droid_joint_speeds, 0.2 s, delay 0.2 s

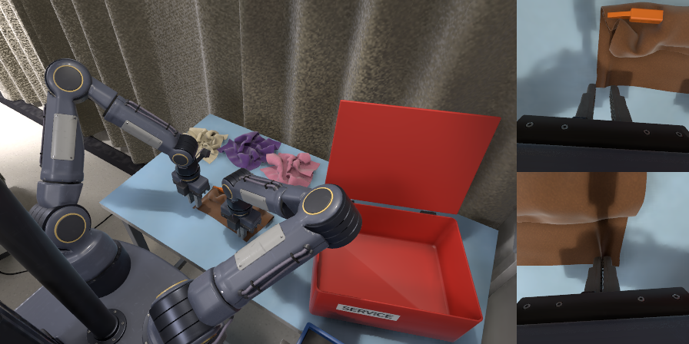R joints 21 50 50 118 -68 62 74, 382 -102 16, 0 0 -100, -1 -100 0, 2. L joints 3 39 29 115 -51 51 62, 390 87 37, 1 0 -100, -2 -100 -1, 20. Torso joints 515. Base. Camera -66 -451 868, 59 38 -72, 54 -84 0

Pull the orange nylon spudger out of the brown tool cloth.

[0.00, 0.00, 0.00, 0.00, 0.00, 0.00, 0.00, 1.00, 0.12, 0.10, -0.02, -0.47, 0.11, 0.23, -0.44, 0.88, 0.000, 0.000, 0.000, 0.00]
